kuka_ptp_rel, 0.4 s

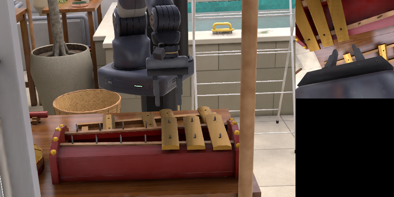R joints -41 43 78 -3 49 13, 471 350 134, 16 8 -98, 50 -87 0, 48. Torso joints 472. Base. Camera 1581 895 585, -83 -45 -34, -47 88 -5

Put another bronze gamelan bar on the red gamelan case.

PTP_REL {A1 -2.58, A2 -7.01, A3 17.12, A4 -0.30, A5 -9.67, A6 1.62}
